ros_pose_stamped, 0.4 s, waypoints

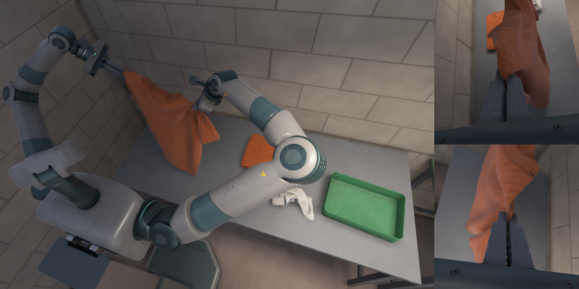R 539 -133 672, 21 62 -76, 97 -2 24, 3. L 556 162 748, 23 -60 -76, -97 -6 -24, 3. Base. Camera -42 -505 1342, 52 27 -81, 33 -94 -10
right_pose: {position: {x: 0.5389, y: -0.1330, z: 0.6718}, orientation: {x: -0.642, y: -0.684, z: -0.315, w: 0.145}}
right_gripper: {position: 0.0026}
left_pose: {position: {x: 0.5555, y: 0.1623, z: 0.7475}, orientation: {x: 0.656, y: -0.673, z: 0.315, w: 0.137}}
left_gripper: {position: 0.0029}
base: {forward: 0.0000, left: 0.0000, turn_left: 0.000}

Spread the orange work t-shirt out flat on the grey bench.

right_pose: {position: {x: 0.5550, y: -0.1465, z: 0.7243}, orientation: {x: -0.640, y: -0.705, z: -0.302, w: 0.042}}
right_gripper: {position: 0.0000}
left_pose: {position: {x: 0.5596, y: 0.1653, z: 0.7392}, orientation: {x: 0.644, y: -0.702, z: 0.302, w: 0.044}}
left_gripper: {position: 0.0000}
base: {forward: 0.0000, left: -0.0001, turn_left: 0.000}
